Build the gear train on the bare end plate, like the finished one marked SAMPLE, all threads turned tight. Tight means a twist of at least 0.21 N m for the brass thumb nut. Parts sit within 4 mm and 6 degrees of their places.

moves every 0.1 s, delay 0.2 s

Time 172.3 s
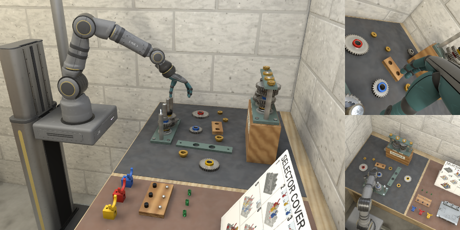C524 R512621567499600500599501511073t512497605i520582605m505582606e419541551

R529556489500506499500
R518550493500505499500
R510540496
R503524498500502499500
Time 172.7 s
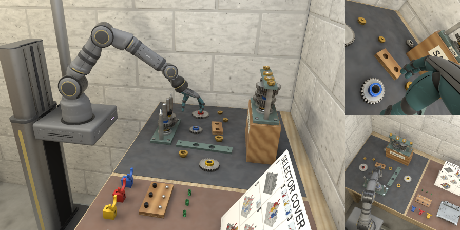C524 R524639563499600500600501503073t512497605i520582605m505582606e433550552

R501511499
hold
hold
hold
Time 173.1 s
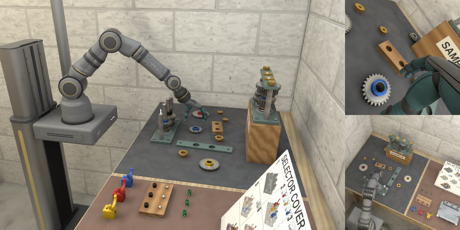C524 R525647562500600500600500501073t512497605i520582605m505582606e436553554

R502511503
R504522506
R505531509499501500500
R505532508
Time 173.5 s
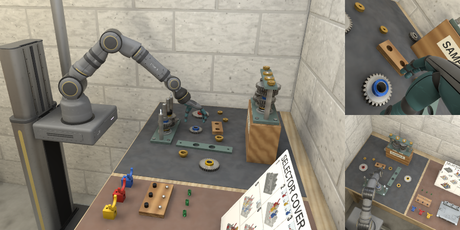C524 R526650563500600500600500501073t512497605i520582605m505582606e438554555

R503527506
R502521504
R501513502
hold
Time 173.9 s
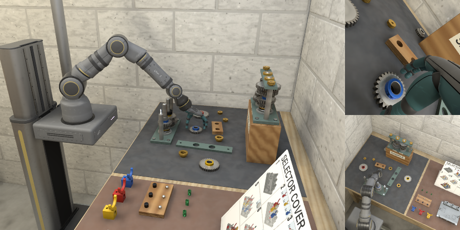C524 R527659566500600499600500500073t512497605i520582605m505582606e442560559

hold
Rt500503500i500497500m500498500
Rt500505500i500495500m500496500
Ri500495500
Rt500504500i500495500m500496500
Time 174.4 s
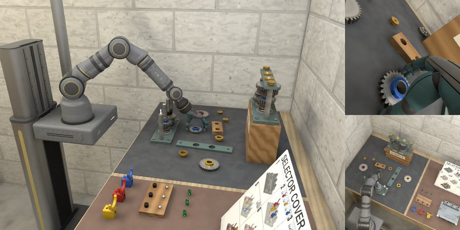C524 R527661566500600499600500500070t512498605i520580605m505581606e443561560

Rt500504500i500495500m500495500
Rt500504500i500495500
Rt500504500i500495500m500495500
Rt500499500i501500500m500495500
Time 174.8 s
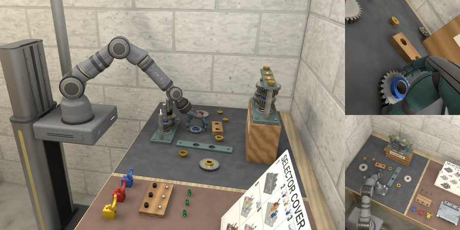C524 R527661566500600499600500500060t513503605i520575605m505576606e443561560

Rt500501500i500499500m500500499
Rt501513500i500493500m500495499
Rt501527497i499487499m500489498
Rt502535494i499482499m500484497
hold
Rt503534493i498481498m500483497
hold
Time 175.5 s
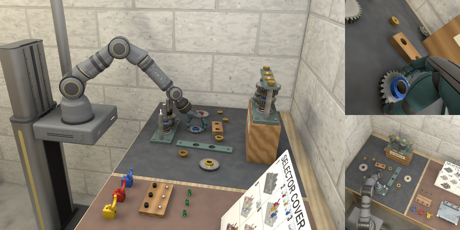C524 R527661566500600499600500500054t512506605i521573605m505573605e443561560

hold
hold
R500488499
R499474500500501500500
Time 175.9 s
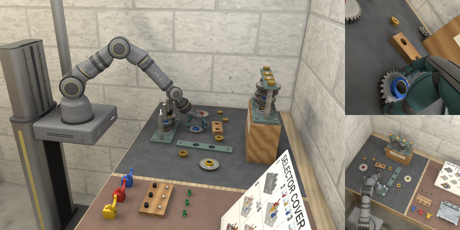C524 R527661566500600499600500500054t512506605i520573605m506572605e443561560

R498456500500503500500
R496441500500505500500
R492434501500506500500
R488431503500506500500
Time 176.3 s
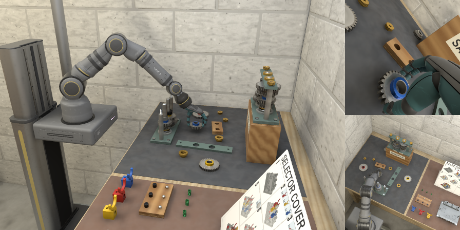C524 R527650566500600499600500497054t513506605i520573605m506572605e438555560

R480433504500506500500
R471437506501507500500
R459448509500507500500
R448460511500507500500
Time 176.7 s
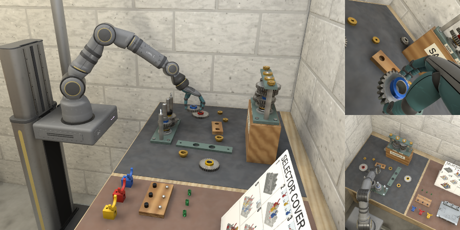C524 R520626568500600500599500489054t513506605i520573605m506572605e425545560

R441475513500506500500
R439486513500506500500
R449498510500505501500
R462505507500504501500
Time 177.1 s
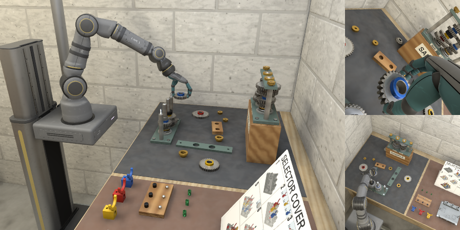C524 R504618572501600499599499483054t513506605i520573605m506572605e408537559

R478507504
hold
hold
hold
